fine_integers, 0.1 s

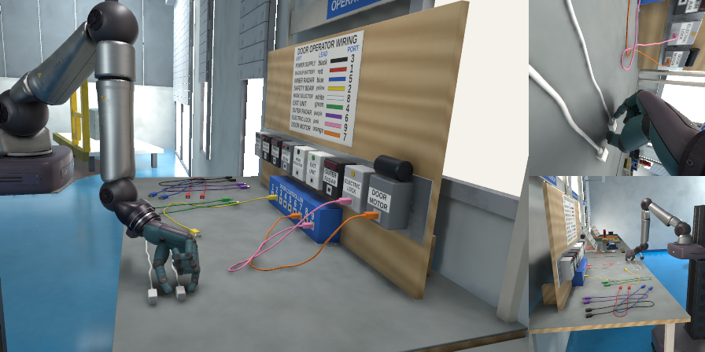R 405 -391 15, 0 -73 -68, 100 1 0, 16, tips 16 25 124, 15 69 125, 6 43 74, -10 40 66, -21 39 60. Base. Camera 330 -1087 392, 31 93 -21, 95 -31 6
40545,-39076,1469,17287,17467,-7539,1598,1561,2491,12393,1533,6855,12543,605,4323,7420,-976,4043,6625,-2141,3948,5956,0,0,0

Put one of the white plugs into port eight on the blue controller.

40543,-39015,1420,17281,17472,-7531,1451,1553,2689,12393,1526,6588,12541,569,4356,7396,-981,3977,6554,-2088,3956,5889,15,-16,-2
